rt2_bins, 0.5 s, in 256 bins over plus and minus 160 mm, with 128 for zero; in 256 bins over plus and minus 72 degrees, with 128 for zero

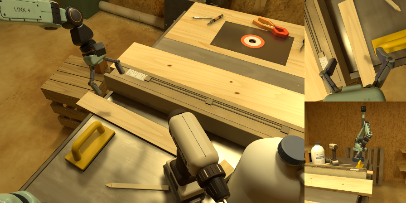R 335 -237 1037, -34 -32 -88, -66 75 -1, 87. Camera -173 -257 1517, 64 -12 -76, -23 -97 -4

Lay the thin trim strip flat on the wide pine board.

0 150 156 93 119 139 132 14
